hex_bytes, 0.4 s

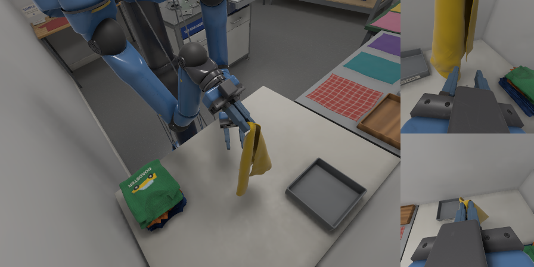R 56 382 312, 54 50 -68, -78 -1 -62, 8. L 33 576 385, 1 40 -91, -100 0 -1, 40. Base. Camera 796, -13 78 61, 99 16 0

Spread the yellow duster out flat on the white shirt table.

800800800800800800EEA8AB8179897638488549AF800800800
